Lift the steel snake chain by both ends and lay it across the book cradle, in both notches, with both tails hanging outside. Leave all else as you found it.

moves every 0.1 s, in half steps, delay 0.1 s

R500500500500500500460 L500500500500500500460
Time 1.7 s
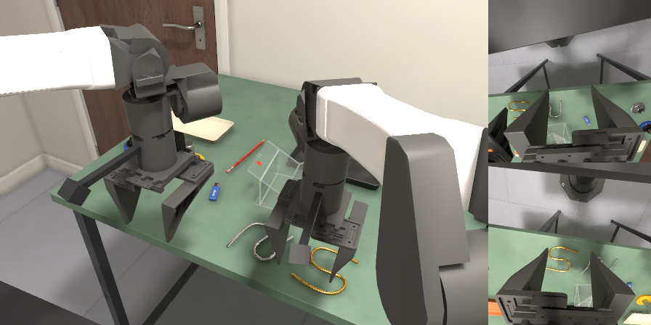C536 R523617341499600500408499538075 L465605350501600499408501539075

R500502514502504500460 L511506510500498498460
R500506538508512499460 L529516524499494496467
R498512566514520498477 L550530542499488496500
R497518589519526497500 L566540560499484494500
R497522599521530497500 L573548569499482494500
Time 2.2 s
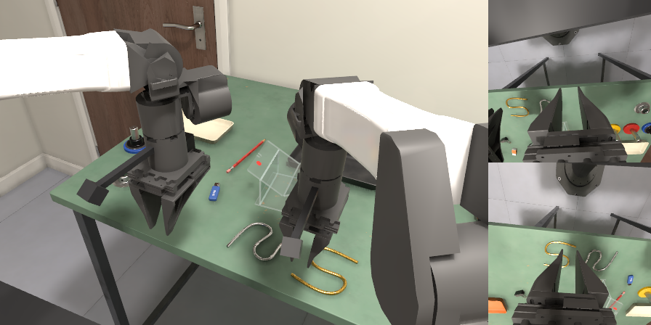C536 R523618347500600505411497545023 L471609354502600499406502535029

R497524605520534499500 L576552574499482494500
R495528604522534499500 L576558574499482494500
R491534602522532499500 L576566572499482494500
R491544586519530497500 L565568564497484493500
R496552568512526498500 L554566559497486495500
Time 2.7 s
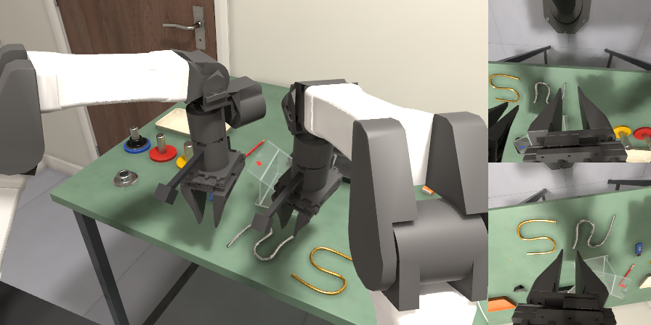C536 R520624369503598521424489564023 L487621370506600499403506522029

R497554548509520497500 L540558546497488495500
R495546534508514499500 L530550533498490498500
R495532518504510499500 L517536519
R495524505500504498500
hold
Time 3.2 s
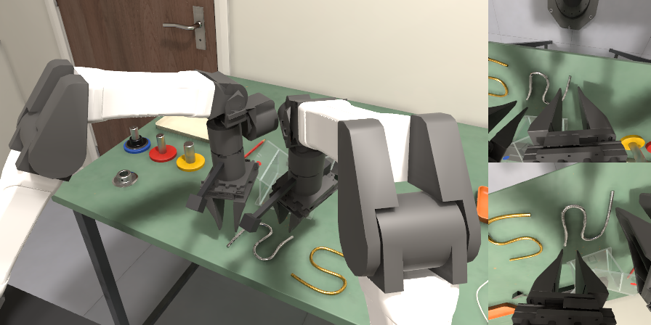C536 R520632378507596527432485572023 L493632377508600499402508517029

hold
R501518496 L507508505
R505528495496500497500 L506520499498498500500
R509538495495500495500 L505534495498498502500
R509540495 L501546494
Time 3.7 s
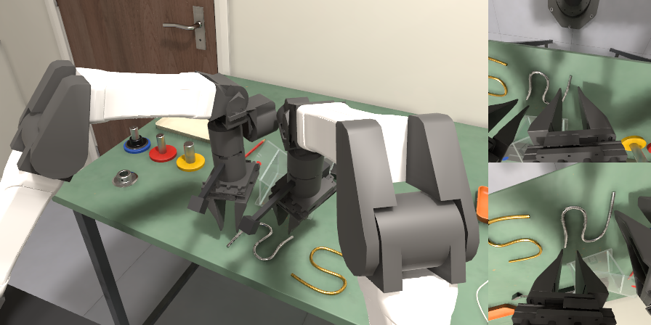C536 R520634378508596527432485572023 L494633377508600499402508517029

R507532497 L497548491495500503500
R505522497 L497538491
hold
hold
hold
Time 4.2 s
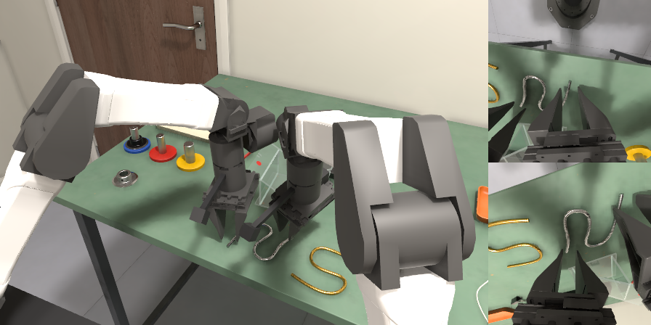C536 R521637378508596526432486572023 L494638377508600498402508516029

R507518497 L498520498494500499500
R507522497 L498524500490500499500
R507530497 L500526498486502498500
R509534497 L500524502488500498500
R509534495 L499520504492500497500
R509528497 L501516504494500497500
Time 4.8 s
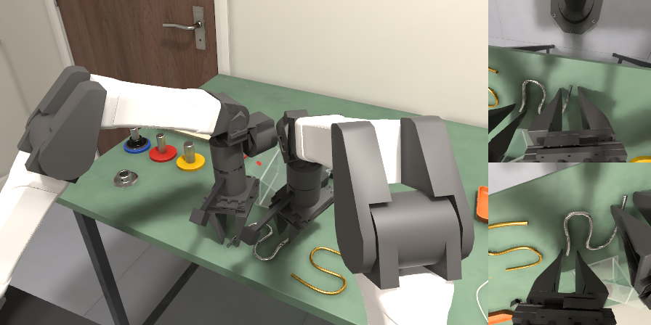C536 R521639377508596526432486572023 L494641376509599493402510516029

R509522497 L499518504496500499500
hold
hold
R509522497496500499477 L500522502498500502471
R509524497 L500526502
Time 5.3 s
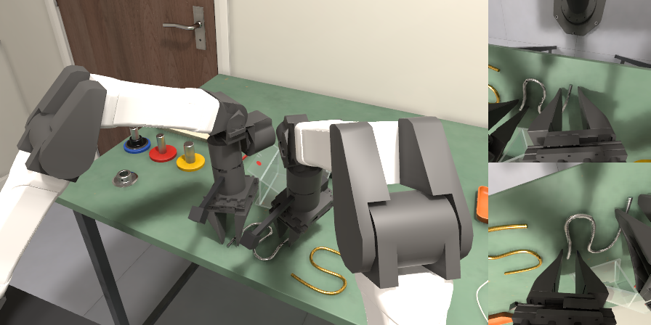C536 R521641377508596526432486572023 L494640376511599491402512515028

L502524502498500500500
L504524503
hold
hold
hold
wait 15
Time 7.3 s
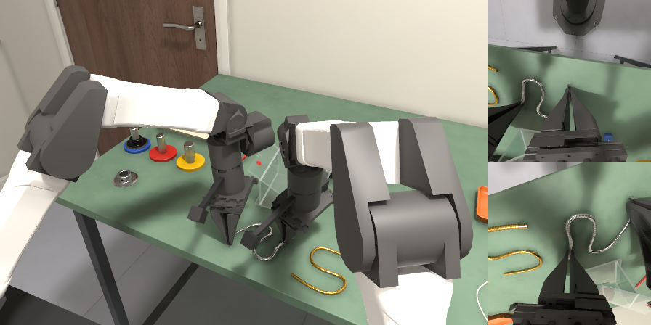C536 R521641377508596526432486572004 L494641377510599491402511516004

hold
hold
hold
hold
hold
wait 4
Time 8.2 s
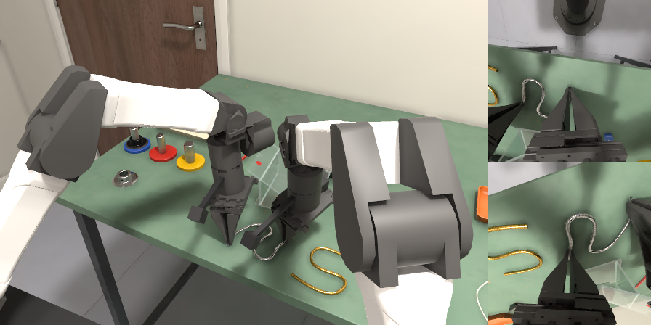C536 R521641377508596526432486572004 L494641377510599491402512516004

hold
hold
hold
hold
hold
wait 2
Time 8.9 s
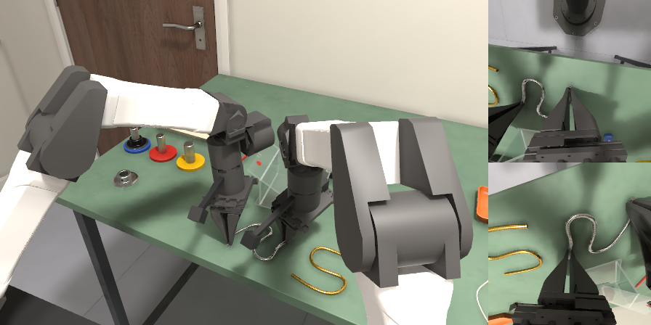C536 R521641377508596526432486572004 L494641377510599491402512516004

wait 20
R506476501503502505500 L501484508501500490500
R503430505510504512500 L500442512503500480500
R507388507517506519500 L500404516507500469500
R510364514523508524500 L501376520508500459500
R521356519526510526500 L504366529509500453500
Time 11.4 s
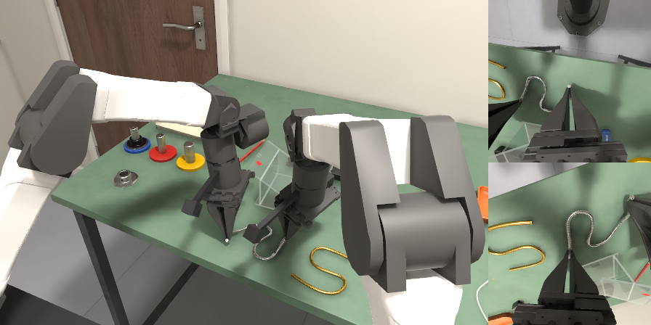C536 R522635376503596527434481573004 L493635377517598490403518515004

R534364517524508528500 L503372537509502453500
R550388518520508527500 L501390547509502453500
R563412524518508527500 L503404561507502453500
R578444536516508527500 L507430578507500455500
R584466545516508527500 L507456590505500456500
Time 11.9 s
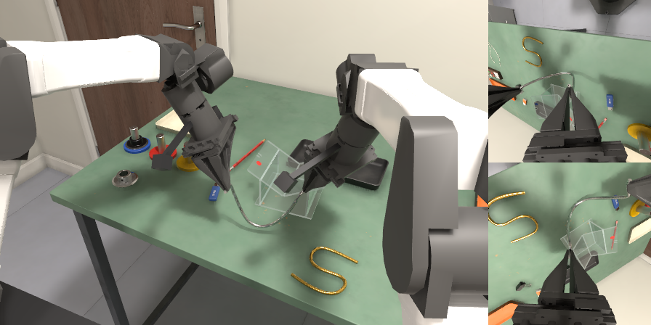C536 R530610381486590542446458573004 L493611386549587494415549517004

R585480557516508529500 L510470598505502456500
R577486564516508529500 L513480601504502458500
R569492567516510527500 L519490600502500460500
R559498565515510524500 L522500594501498464500
R548502558513508522500 L520506582501500468500
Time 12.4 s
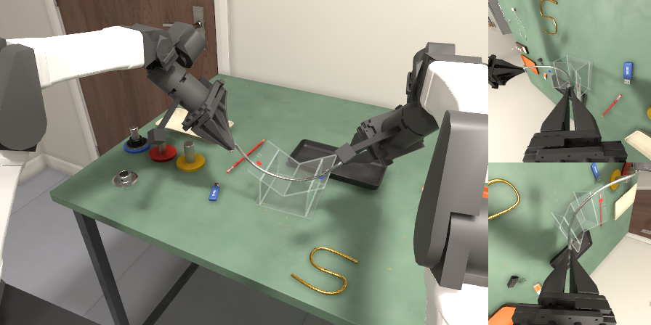C536 R546604391473580553461440570004 L495604404572569496432571518004

R539504552511506518500 L518506569502500472500
R530508541510506514500 L514508553501500478500
R522510530507504509500 L511510538500500484500
R515508518 L505506523
R510504514
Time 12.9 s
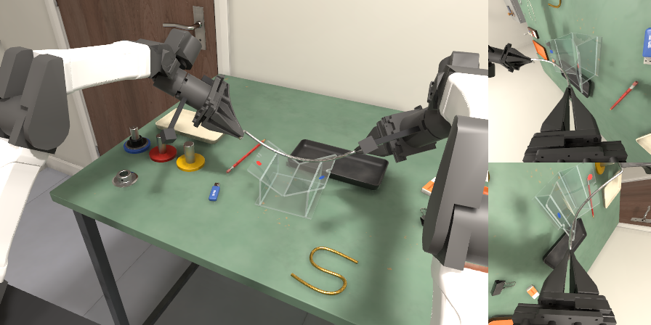C536 R554606402465572560473431567004 L499606419585552496449584519004

R509500509504502503500 L501500510
hold
R507500507
hold
hold
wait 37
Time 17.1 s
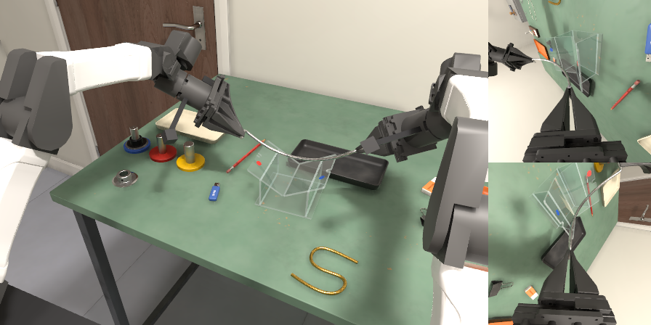C536 R555606403465571561474430566004 L499606420586551496450585519004

hold
hold
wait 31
R497504504500500500500 L495496503503500496500
R490506502 L492492499505500497500
R491512503502502498500 L490502497
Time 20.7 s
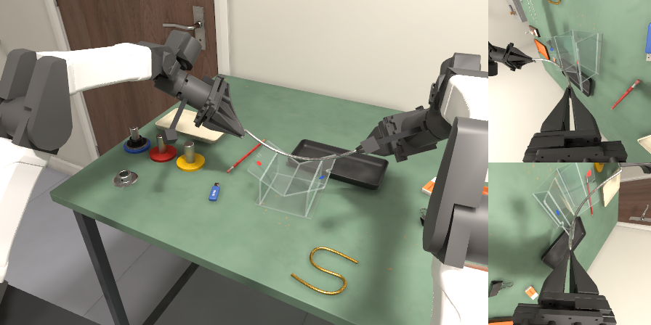C536 R554606403464571561473430566004 L499606421586551497451585520004

R491522503 L491512495
R492532501 L492534497500500498500
R492540501502500498500 L496552499500500500500
R491556503500500500500 L500556500500500500500
R490566502498500500500 L506558501
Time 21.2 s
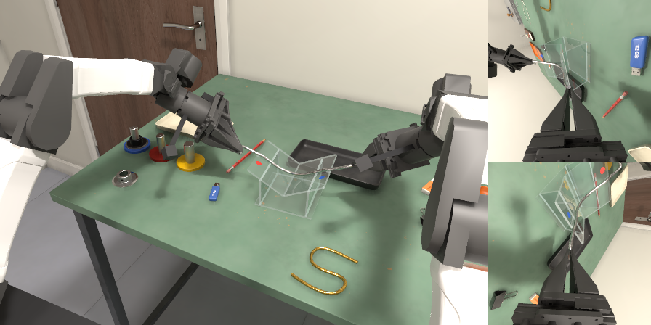C536 R554615403465571561474430567004 L499615419585552495449584518004

R487568506 L510568499
R483572508 L511576494495498503500
R481568507 L514568490
R481558503 L512554486
R488540500 L510536489
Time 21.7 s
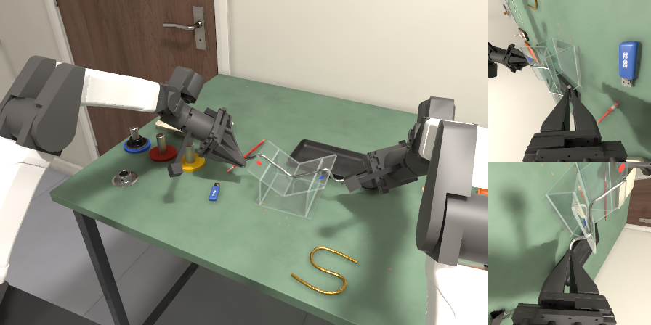C536 R551627405465571561473430566004 L501626419586551496450585519004

R492526499 L505524495
hold
hold
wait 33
R496516499496502501520 L500518498497500504520
hold
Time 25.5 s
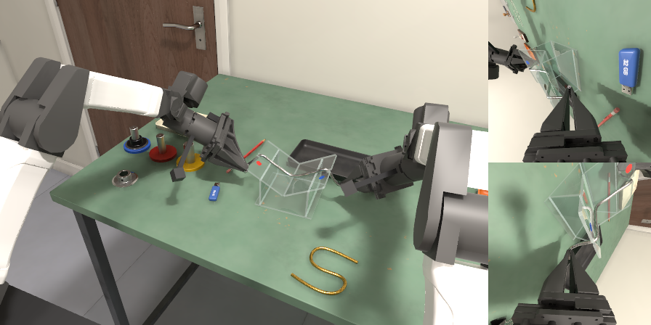C536 R550629405465571561473430566004 L502627418586551496450585519004

hold
L502516500
R503502492498500500500 L488502502498500500500
R516478476500498500500 L465476507500500498500
R527452457 L439454505503502496500
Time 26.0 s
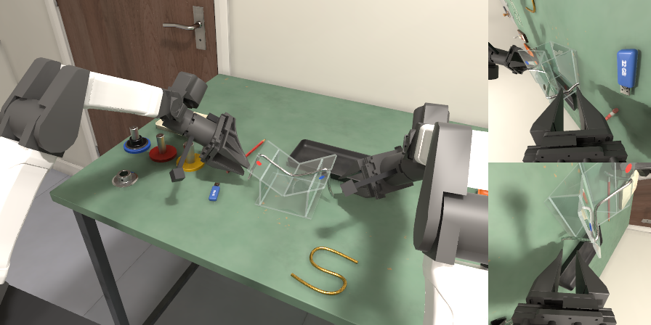C536 R551628405465571561474430566024 L501627418586551496450585518024

R545428442502498500500 L414434509
R553408441506500499500 L407420512505500497500
R552400447510500498500 L417414512507500495500
R539410455 L436420511
R525432465 L454434509
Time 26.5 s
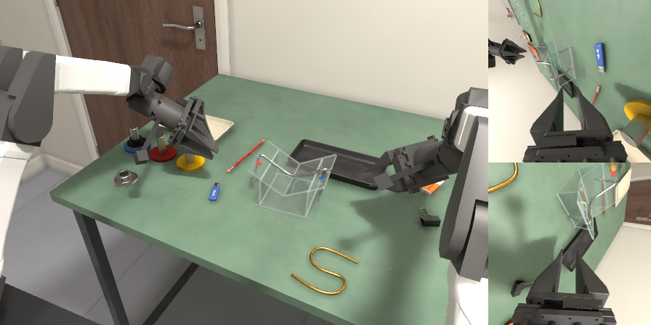C536 R561614393465571562473429565024 L483616421586551496450585519024

R513452478504498499500 L471452506
hold
hold
L496474501
hold
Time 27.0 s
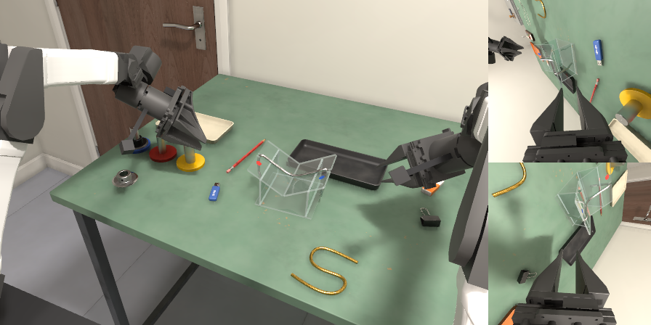C536 R563610389465571561472430566024 L478612421586551496451585519024

hold
hold
hold
hold
hold
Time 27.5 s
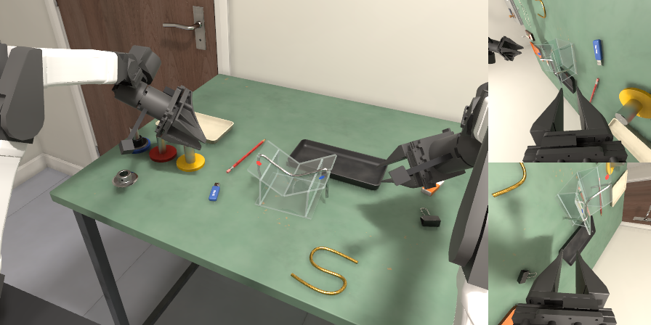C536 R563610389465571561472430566024 L478612422586551496451585519024

hold
hold
hold
hold
hold
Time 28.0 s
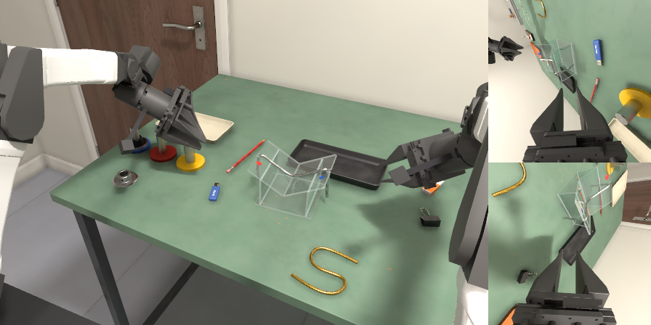C536 R563610389465571561472430566024 L478612422586551496451585519024

hold
hold
hold
hold
hold
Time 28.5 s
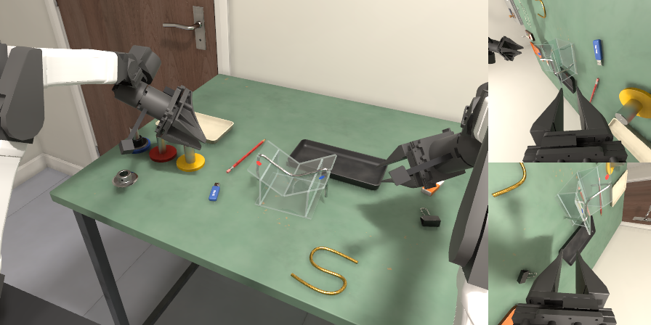C536 R563610389465571561472430566024 L478612422586551496451585519024

hold
hold
hold
hold
hold
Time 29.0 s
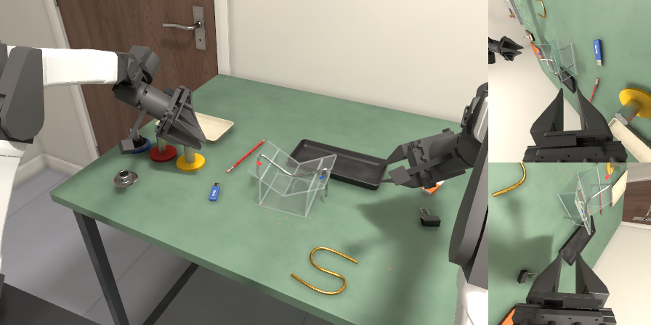C536 R563610389465571561472430566024 L478612422586551496451585519024

done
